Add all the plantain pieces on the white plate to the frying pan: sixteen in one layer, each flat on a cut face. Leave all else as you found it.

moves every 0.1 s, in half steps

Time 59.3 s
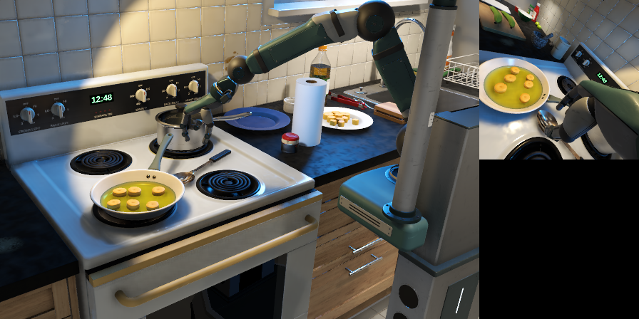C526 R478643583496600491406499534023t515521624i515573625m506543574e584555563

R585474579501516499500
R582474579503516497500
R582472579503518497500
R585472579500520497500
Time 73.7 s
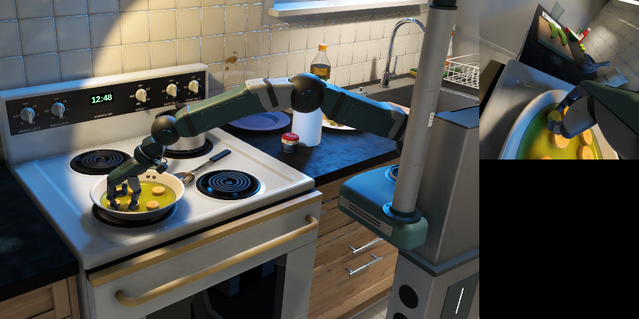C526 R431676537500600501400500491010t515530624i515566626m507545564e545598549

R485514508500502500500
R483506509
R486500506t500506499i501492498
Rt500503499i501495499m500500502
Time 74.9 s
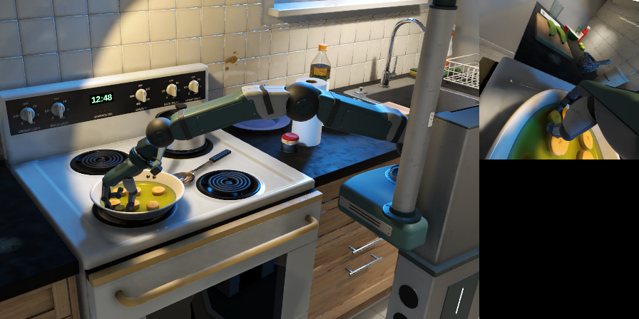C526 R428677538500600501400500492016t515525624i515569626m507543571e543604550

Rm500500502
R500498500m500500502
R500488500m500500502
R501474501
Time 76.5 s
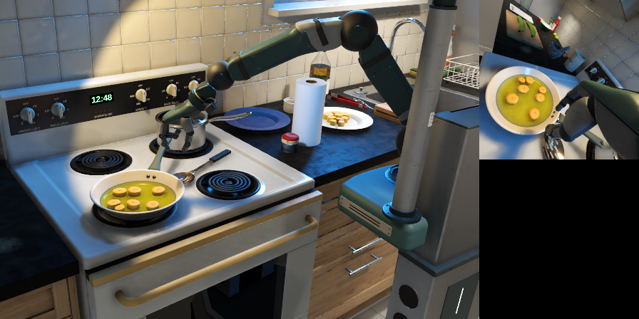C526 R465645570497600497401498516019t515523624i515571626m507543574e574561560

R582474576493526502500
R583474578494526503500
R583476578493526504500
R583474578493528504500
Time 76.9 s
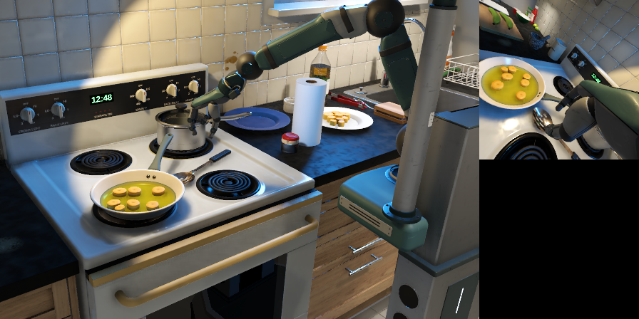C526 R482640586493599493407496535019t515523624i515571626m507543574e590553563

R583474578493530504500
R582474579492532506500
R583474581492534506500
R583474581492534506500
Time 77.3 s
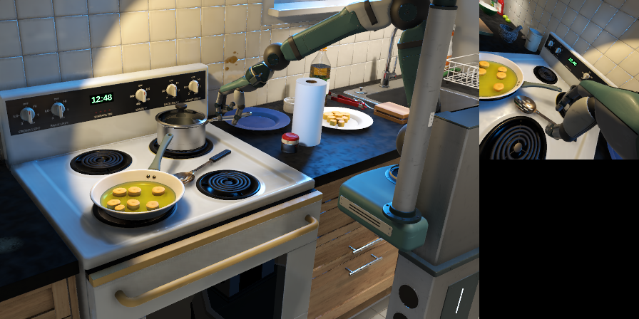C526 R499634601486598489418494556019t515523624i515571626m507543574e605548563

R582474579492536509500
R582474579492536509500
R581474578492536509500
R579474576492536509500
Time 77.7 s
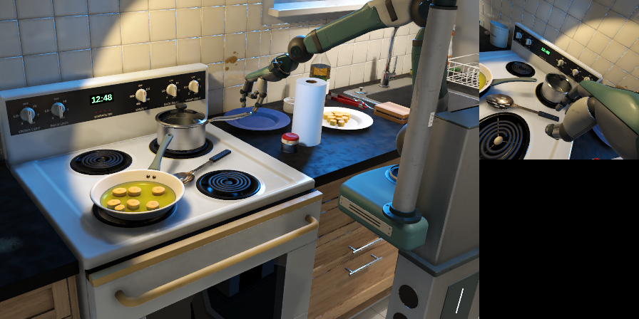C526 R515629616476596488436493576019t515523624i515571626m507543574e616546559

R580474575493536510500
R579476574495536509500
R579476574496536510500
R580476572495538512500
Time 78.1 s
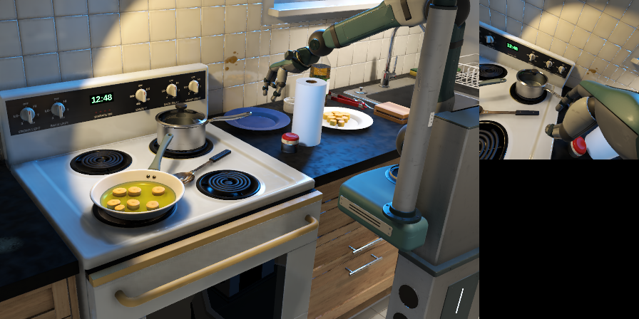C526 R531624630466594492459492591019t515523624i515571626m507543574e624546555

R582476571495538512500
R583478569496536510500
R583480566496536510500
R586480566498538511500
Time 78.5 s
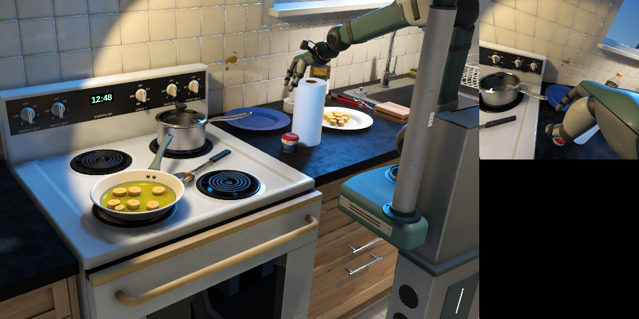C526 R547619643456590499485494599019t515523624i515571626m507543574e628546550

R589478566498538511500
R591480563498538511500
R593484562500536511500
R596488562500536511500
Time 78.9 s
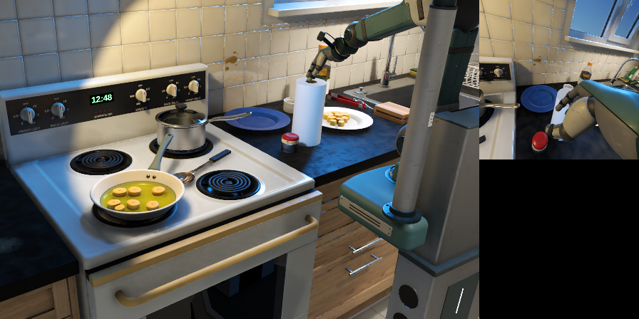C526 R565615656450586511512495599019t515523624i515571626m507543574e628546546

R597492563500538511500
R598498564500538511500
R599506567502536510500
R597512569502534510500
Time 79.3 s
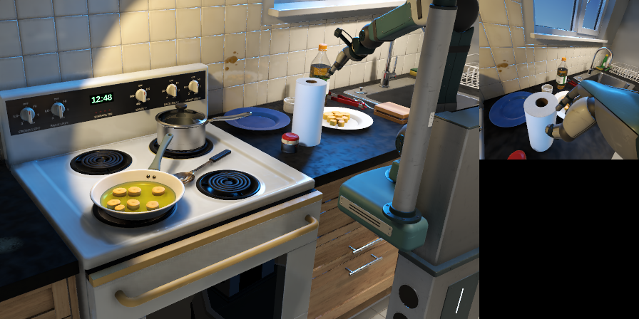C526 R584616669447581524537497593019t515523624i515571626m507543574e626546547

R594524569500532508500
R590534570502530507500
R582544574502526507500
R575554575503522506500
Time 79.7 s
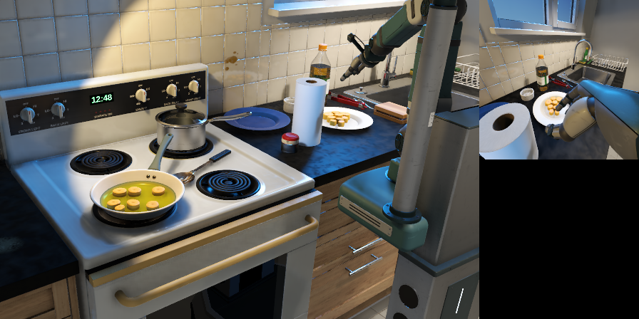C526 R601623683448578535555499583019t515523624i515571626m507543574e623546558

R566564576502518504500
R559570574502516504500
R553576572503514503500
R548580572501510501500
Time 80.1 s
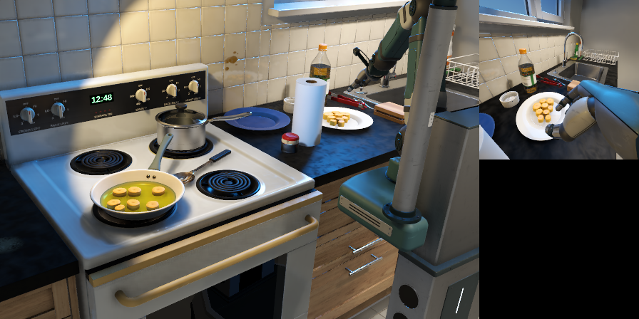C526 R612638698450576541564500577019t515523624i515571626m507543574e623549578

R543582571500508500500
R539582569501508499500
R536578564503506500500
R530570556503506500500
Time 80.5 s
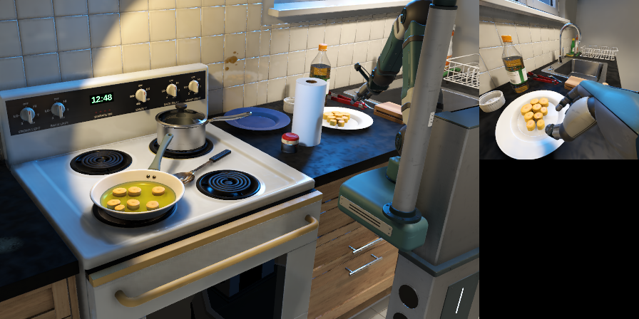C526 R619654712452576544567500574019t515523624i515571626m507543574e625557598

R526560546500504500500
R521546536
R515530525500502500500
R512518514
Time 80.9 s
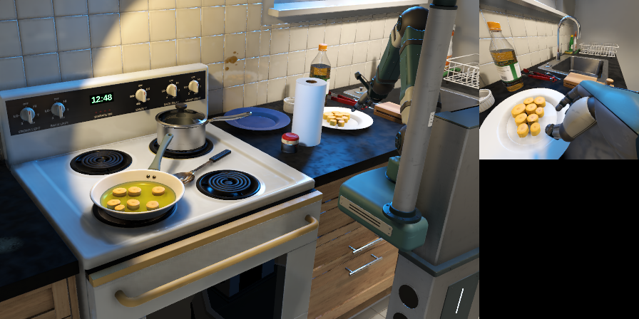C526 R623663718453576544569500572019t515523624i515571626m507543574e626564608

R507508507
hold
hold
hold
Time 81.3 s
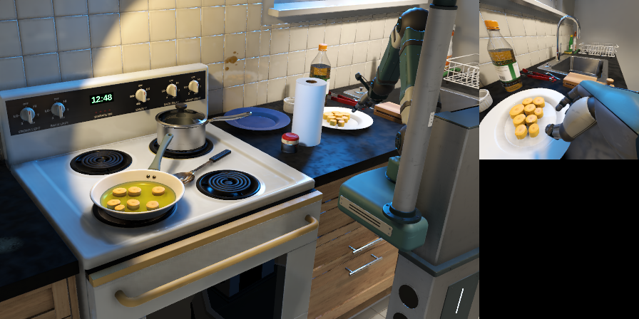C526 R624663719453576545569500572019t515523624i515571626m507543574e626565609

hold
R492502506499498499500
R484506515497494497500
R471512525497490494500
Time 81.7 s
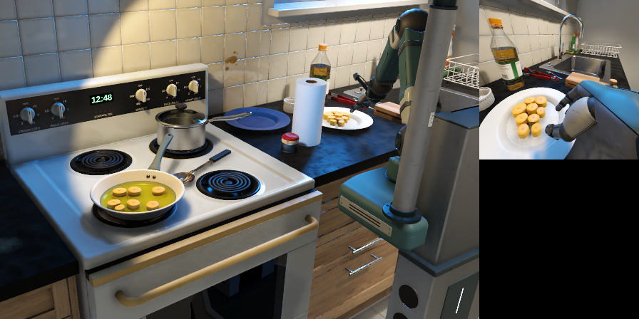C526 R621664721453578542567500574019t515523624i515571626m507543574e626566610

R463520534496488493500
R459532535494486492500
R462542532493488493500
R474548522496492496500
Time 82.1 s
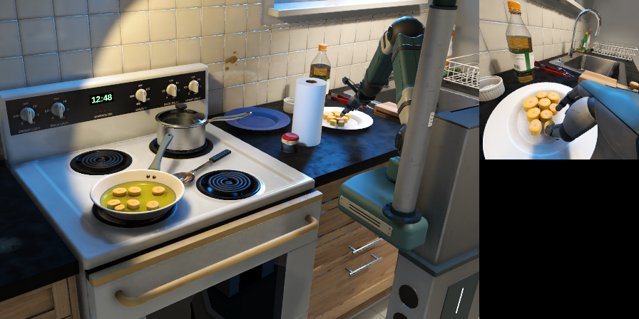C526 R613672728454582534560500580019t515523624i515571626m507543574e623572617

R488548510
R496542502
R499532501
R500524500
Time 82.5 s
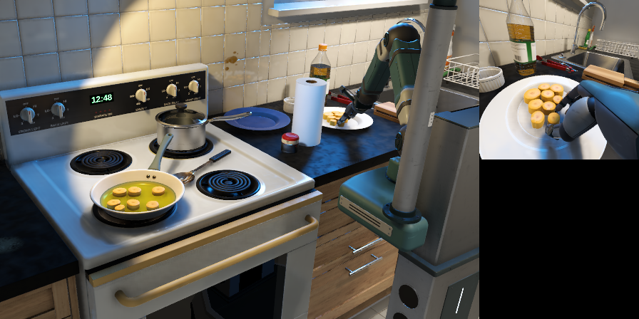C526 R612680729454582534560500580019t515523624i515571626m507543574e623578622

R500514500
R501508499
R500502500
R500500500
